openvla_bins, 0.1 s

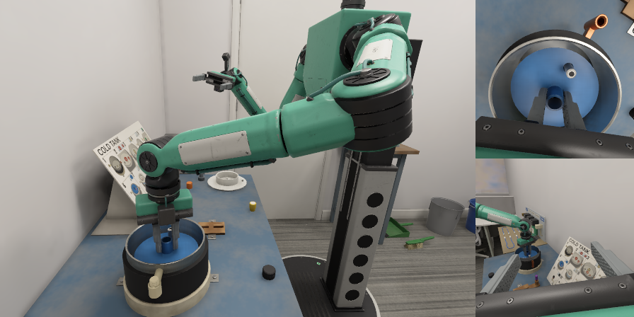R -110 -287 951, -41 36 -84, -89 -35 28, 110. L -159 192 562, -4 95 32, 93 -8 36, 24. Base. Camera 471, 4 -95 -32

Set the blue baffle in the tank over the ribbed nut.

128 128 128 128 128 128 255 128 130 129 128 128 128 45 128 128 128
